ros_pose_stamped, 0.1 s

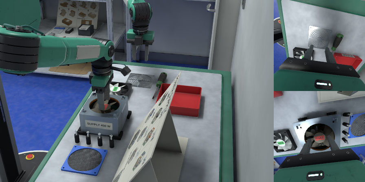R 505 -131 108, 1 0 -100, 1 -100 0, 58. L 563 219 128, 0 0 -100, 100 0 0, 42. Base. Camera 859 -1146 795, -19 84 -52, 98 22 0
right_pose: {position: {x: 0.5050, y: -0.1309, z: 0.1082}, orientation: {x: -1.000, y: -0.005, z: -0.003, w: 0.001}}
right_gripper: {position: 0.0578}
left_pose: {position: {x: 0.5628, y: 0.2192, z: 0.1283}, orientation: {x: -0.707, y: -0.707, z: 0.001, w: 0.000}}
left_gripper: {position: 0.0424}
base: {forward: 0.0000, left: 0.0000, turn_left: 0.000}

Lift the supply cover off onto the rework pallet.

right_pose: {position: {x: 0.5049, y: -0.1315, z: 0.1044}, orientation: {x: -1.000, y: -0.005, z: -0.005, w: 0.003}}
left_pose: {position: {x: 0.5625, y: 0.2191, z: 0.1285}, orientation: {x: -0.708, y: -0.707, z: 0.000, w: 0.001}}
base: {forward: 0.0000, left: 0.0001, turn_left: 0.000}
